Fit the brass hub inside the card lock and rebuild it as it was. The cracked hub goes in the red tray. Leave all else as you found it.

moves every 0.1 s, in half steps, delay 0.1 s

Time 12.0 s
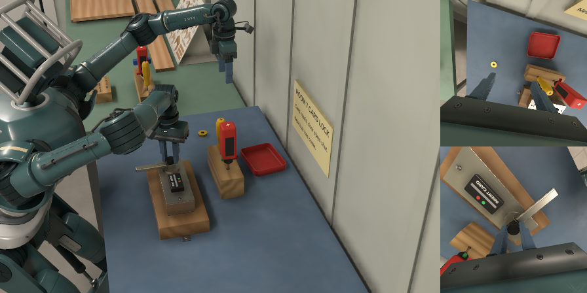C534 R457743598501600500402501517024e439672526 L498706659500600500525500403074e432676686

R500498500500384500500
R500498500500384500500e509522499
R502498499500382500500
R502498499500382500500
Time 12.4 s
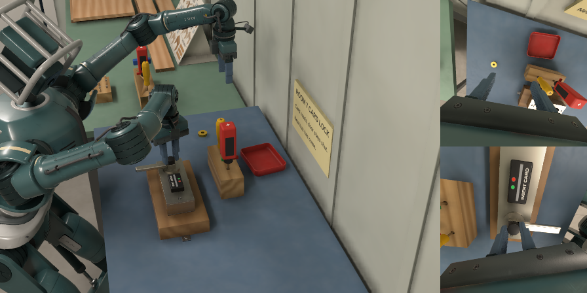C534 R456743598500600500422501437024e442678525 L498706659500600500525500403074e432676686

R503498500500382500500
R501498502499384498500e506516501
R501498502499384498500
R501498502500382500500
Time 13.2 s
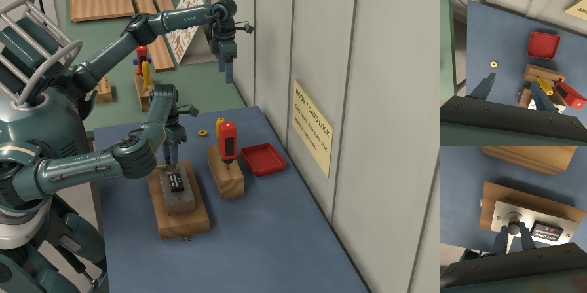C534 R456743598500600500573500432024e445687524 L498706659500600500525500403074e432676686

R501498502500436500500
R501498502500466500500
R501498502500488500500
hold
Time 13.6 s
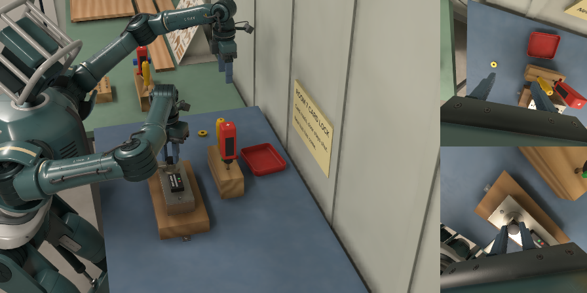C534 R456743598500600500594500465024e445689524 L498706659500600500525500403074e432676686

hold
R501498502500502500510
hold
hold
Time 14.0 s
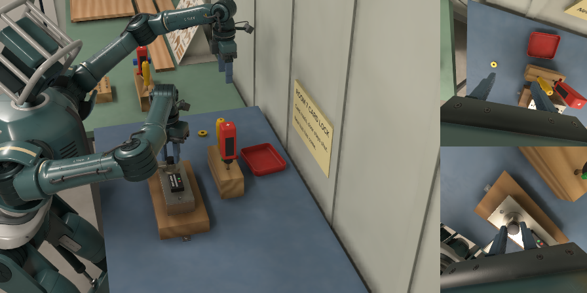C534 R457743598501600500594500465032e445689524 L498706659500600500525500403074e432676686

hold
R498500501500504500500
R500500500500526500500
R500500500500554500500
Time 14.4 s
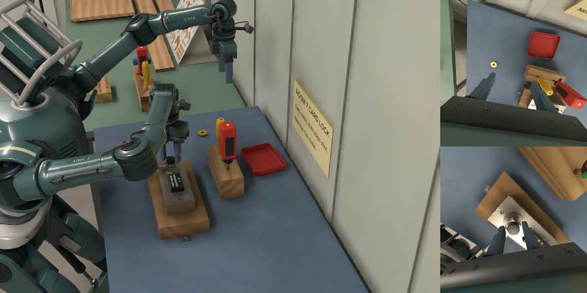C534 R457743598500600500593500462034e445689524 L498706659500600500525500403074e432676686

R500500500500582500500
R500500500500600500500
R500502500500612500500
R500500500500616500500e493476500
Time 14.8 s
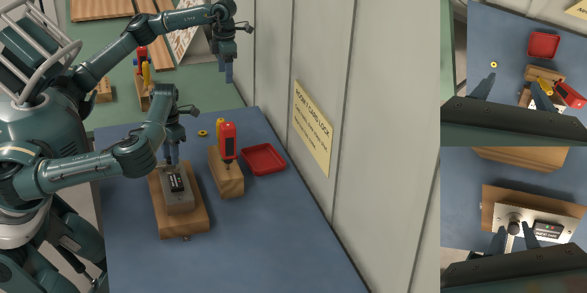C534 R457743598500600500561500421034e445687524 L498706659500600500525500403074e432676686

R500500500500616500500
R498500501500616500500
R498500501500618500500
R500500500500618500500
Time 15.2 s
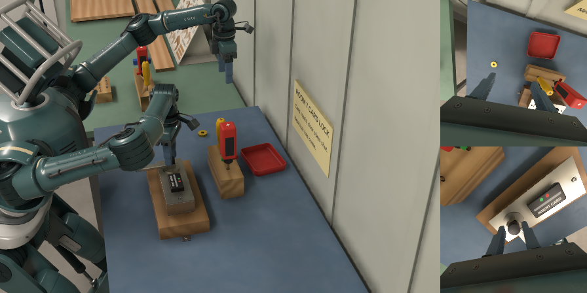C534 R457743598500600500469500405034e443683525 L498706659500600500525500403074e432676686

R500500500502616499500e490472503
R499500498502616499500
R499500498500618500500
R500500500500618500500
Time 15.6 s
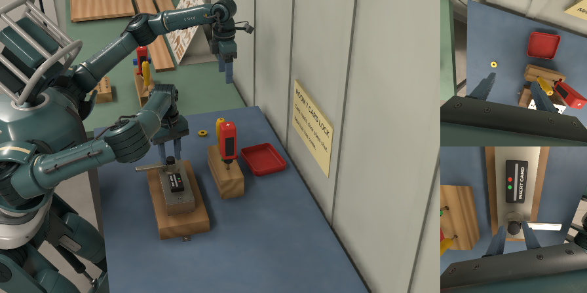C534 R457743598501600500408501462034e441677525 L498706659500600500525500403074e432676686

R501500502500618500500
R500498500500616500500e484468509
R500500500500616500500
R500500500500616500500
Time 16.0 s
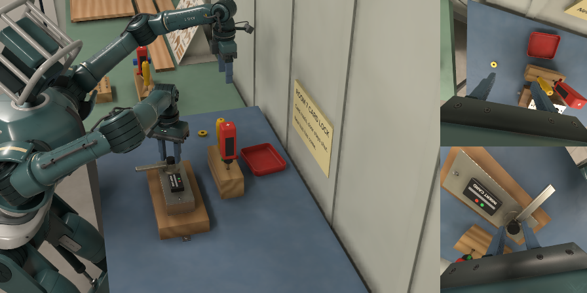C534 R457743598501600500411501546034e439672527 L498706659500600500525500403074e432676686

R500500500500616500500
R500500500500618500500
R500500500500616500500e477464516
R500500500500616500500
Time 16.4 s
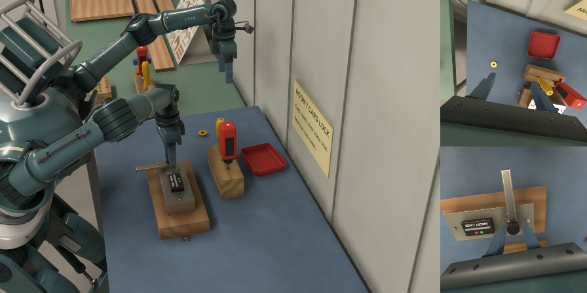C534 R457743598500600500477500597034e435666529 L498706659500600500525500403074e432676686

R500500500500616500500
R500500500500618500500
R500500500500618500500
R500500500500616500500
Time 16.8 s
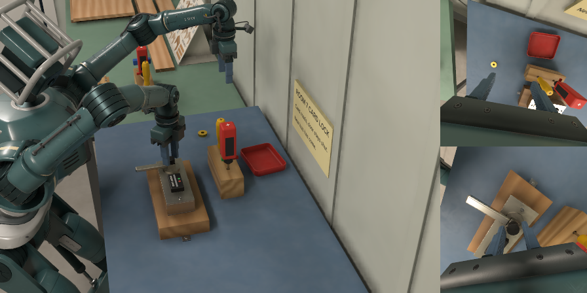C534 R457743598500600500550500586034e430659534 L498706659500600500525500403074e432676686

R500500500500616500500
R500500500500616500500
R500500500500614500500
R500500500500606500500
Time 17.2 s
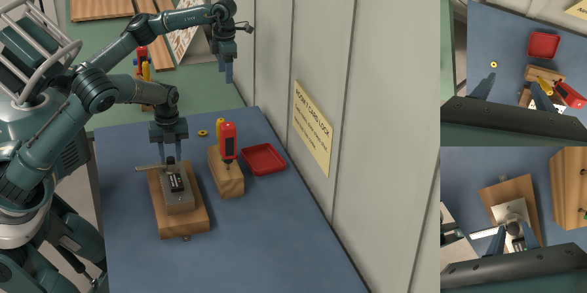C534 R457743598501600500600499508034e424652540 L498706659500600500525500403074e432676686

R500500500500586500500
R500500500500562500465e472486530
R500500500500532500500
R500500500500510500500
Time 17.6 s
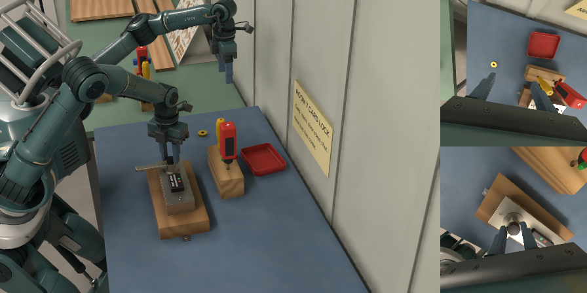C534 R457743598501600500588499452025e417649547 L498706659500600500525500403074e432676686

hold
R500500500500496500500
R500500500500472500500
R500500500500446500500
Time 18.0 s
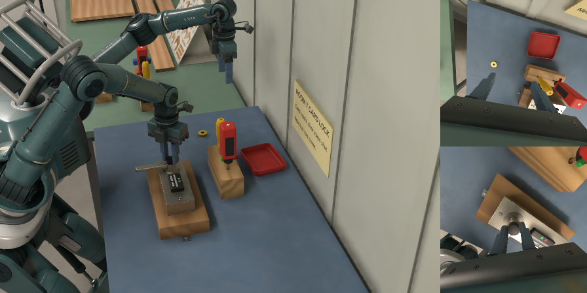C534 R457743598501600500588499452024e416648548 L498706659500600500525500403074e432676686

R500498500500418500500
R500498500500398500500
R500498500500388500500
R500498500500386500500
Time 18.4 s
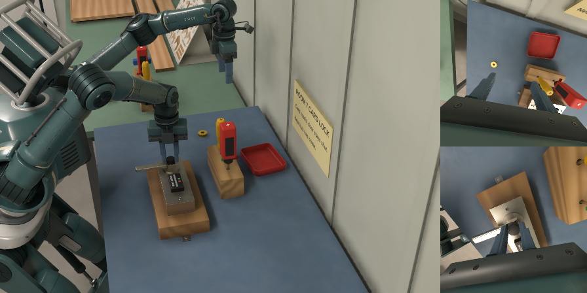C534 R457743598501600500599499516024e422651542 L498706659500600500525500403074e432676686

R500498500500384500500
R500498500500382500500
R500496500500382500500
R501496502500384500500
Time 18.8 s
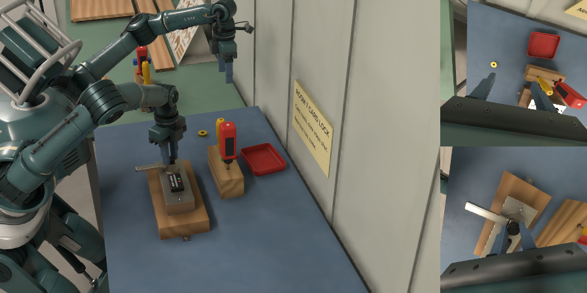C534 R456743598501600500561499579024e429657535 L498706659500600500525500403074e432676686

R501496502500384500500e523528481
R501496502500384500500
R501496502500382500500
R501496502500382500500
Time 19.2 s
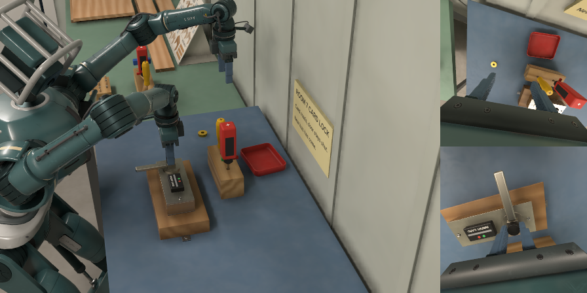C534 R456743598501600500480500598024e434664530 L498706659500600500525500403074e432675686

R501496502500384500500
R501494502500384500500e513524491
R501494502500382500500
R501494502500384500500
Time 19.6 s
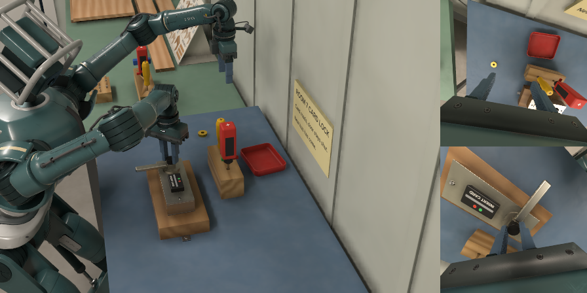C534 R456743598500600500408500538024e438671527 L498706659500600500525500403074e432676686

R501494502500384500500
R500494503500382500500e509522496
R500494503500382500500
R500494503500382500500
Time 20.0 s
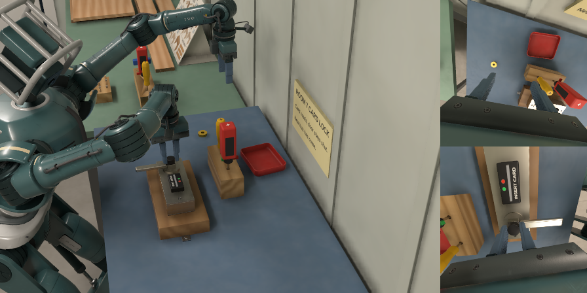C534 R457743598501600500411500454024e441677525 L498706659500600500525500403074e432676686

R500492503500384500500
R500492503500384500500e506516498
R500492503500382500500e504514499
R500492503500382500500e506516501
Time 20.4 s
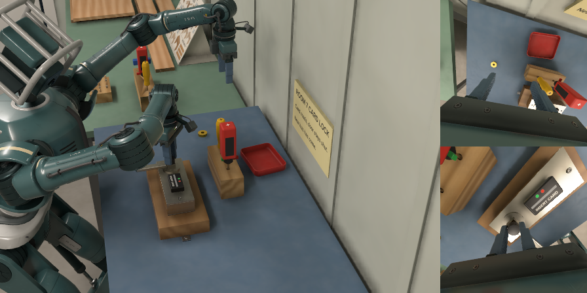C534 R457743598501600500476500403024e443682524 L498706659500600500525500403074e432676686

R498492501500382500500e506516501
R500492500500384500500e504514499
R500492500500386500500
R500492500500394500500
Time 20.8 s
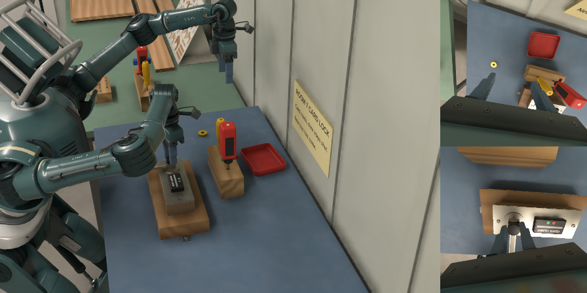C534 R457743598501600500550500413024e444686524 L498706659500600500525500403074e432676686

R500492500500414500500
R500490500499438498500
R500490500499466498500
R500490500500488500500
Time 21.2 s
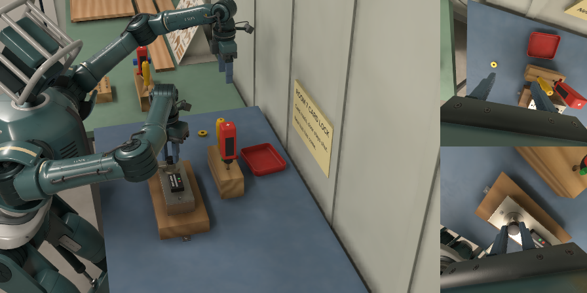C534 R457743598501600500593500463024e445690524 L498706659500600500525500403074e432676686

hold
hold
R500492500500500500510
hold
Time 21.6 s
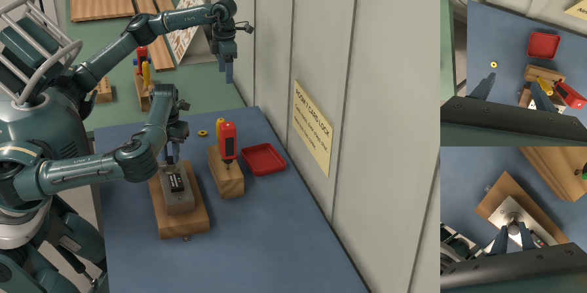C534 R457743598500600500594500465025e445690524 L498706659500600500525500403074e432676686

R499496498
hold
R500502500499506498500
R498502501500528500500
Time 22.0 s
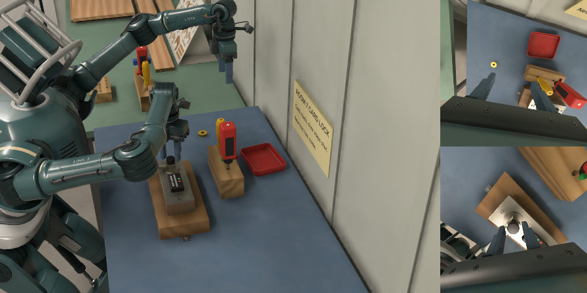C534 R457742598500600500594500465034e445689524 L498706659500600500525500403074e432676686

R498502501500554500500
R500500500500580500500e496482501
R500500500500600500500
R499500498500612500500
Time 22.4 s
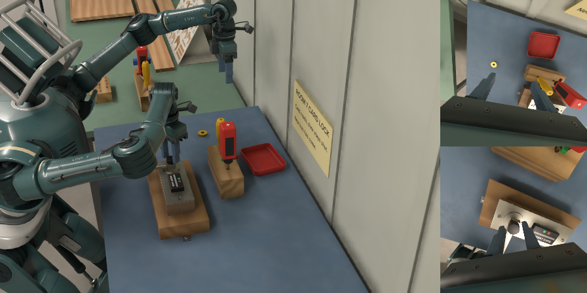C534 R457742598501600500575499434034e445687524 L498706659500600500525500403074e432676686

R500500500500616500500
R500500500501616502500
R500500500501616502500e492476503
R500500500500618500500
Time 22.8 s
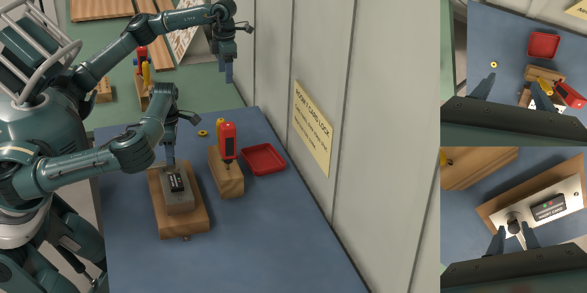C534 R457742598501600500501500400034e444684524 L498706659500600500525500403074e432676686

R498500501500616500500
R498502501500616500500
R500500500500618500500
R500500500500618500500e488472504
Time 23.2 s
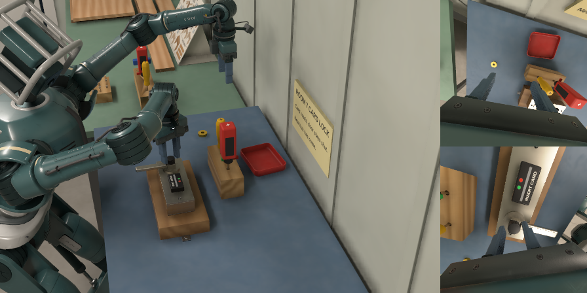C534 R457742598500600500418500443034e442679525 L498706659500600500525500403074e432676686

R500500500500618500500
R500500500500616500500
R500500500500616500500
R500500500500618500500e484468509
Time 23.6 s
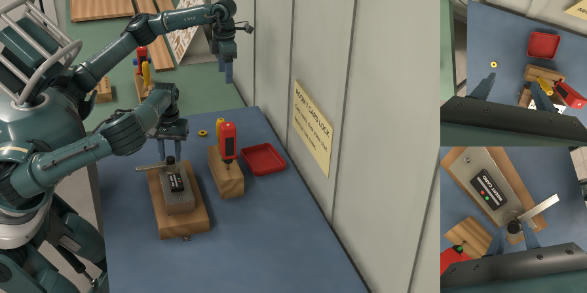C534 R457742598500600500403500525034e440673526 L498706659500600500525500403074e432676686

R500500500500618500500
R500500500500616500500
R500502500500616500500
R500500500500616500500
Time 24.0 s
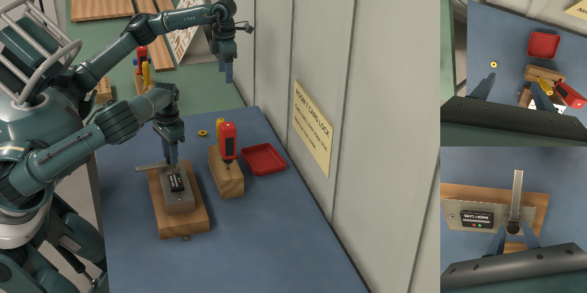C534 R457742598500600500457500590034e436667529 L498706659500600500525500403074e432676686

R500500500500618500500e474464521
R500500500500618500500
R500500500500616500500
R500500500500616500500
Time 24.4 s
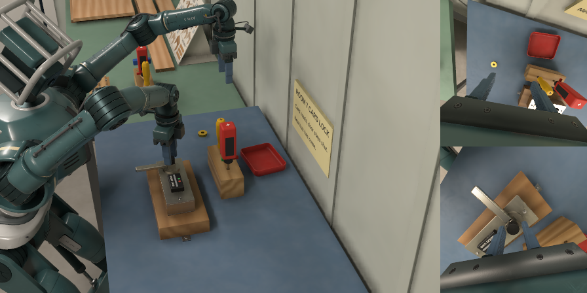C534 R457742598500600501541499591034e431660533 L498706659500600500525500403074e432676686

R500500500498616501500
R500500500498618501500
R500500500500616500500
R499500498500614500500
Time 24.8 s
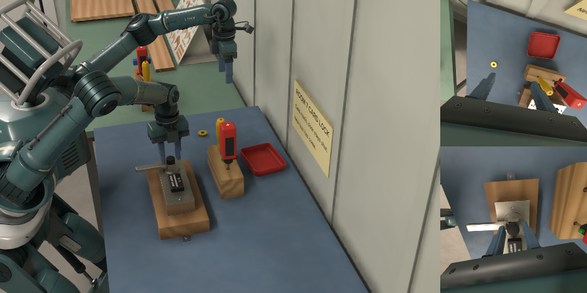C534 R457742598500600500592500539034e425654539 L498706659500600500525500403074e432676686

R500502500500606500500
R500502500500586500500
R500500500500562500465e474486529
R502500499500532500500
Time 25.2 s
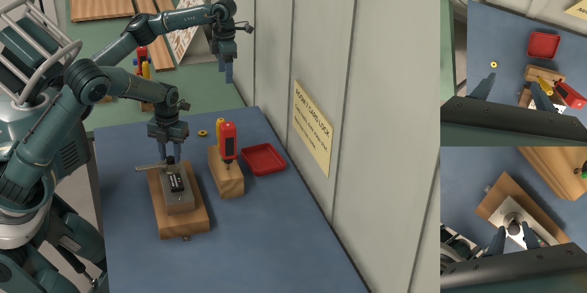C534 R457743598501600500591500459034e419649545 L498706659500600500525500403074e432676686

hold
hold
R500500500500496500500
R500500500500474500500
